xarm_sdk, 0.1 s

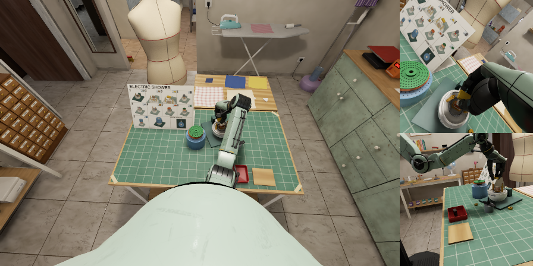R 727 -91 1030, -1 0 -100, 93 36 -1, 19, tips 20 35 149, 31 73 151, 8 74 150, -13 50 69. Camera 103 3 1750, 58 3 -81, 5 -100 0
arm.set_servo_cartesian([727.1, -91.4, 1029.7, -179.5, -0.5, 111.3])
arm.set_gripper_position(139)
arm.move_thumb(19.5, 35.5, 148.9)
arm.move_index(30.8, 72.9, 150.6)
arm.move_middle(8.5, 74.1, 150.2)
arm.move_ring(-13.3, 50.4, 68.8)

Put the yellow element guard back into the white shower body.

arm.set_servo_cartesian([733.9, -106.3, 1011.6, -179.7, -0.1, 111.1])
arm.set_gripper_position(30)
arm.move_thumb(20.6, 44.6, 146.4)
arm.move_index(29.8, 67.9, 149.3)
arm.move_middle(8.0, 69.5, 147.9)
arm.move_ring(-13.3, 51.3, 67.2)
